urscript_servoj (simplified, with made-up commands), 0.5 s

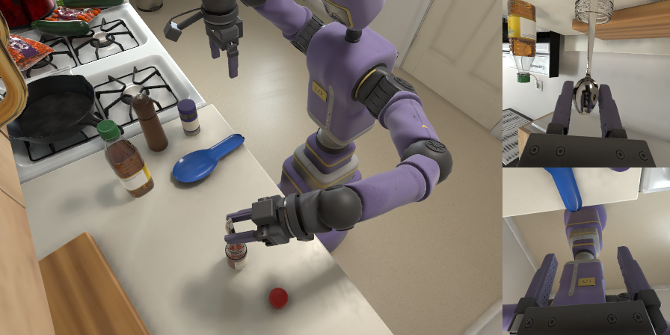R joints 143 10 -102 51 127 -115 44, 385 -58 240, 0 0 -100, 0 -100 0, 68. L joints 126 56 -108 65 134 -45 141, 550 260 174, 75 -49 -45, 56 83 3, 28. Torso joints 274. Camera 637 454 661, -30 -48 -82, -85 53 0
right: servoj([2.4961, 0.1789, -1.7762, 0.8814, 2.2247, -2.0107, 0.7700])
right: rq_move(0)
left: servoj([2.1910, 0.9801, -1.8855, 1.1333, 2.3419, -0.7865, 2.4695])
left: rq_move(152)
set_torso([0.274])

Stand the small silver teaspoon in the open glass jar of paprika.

left: servoj([2.1123, 1.0308, -1.9285, 1.2241, 2.3869, -0.6593, 2.3973])
left: rq_move(254)
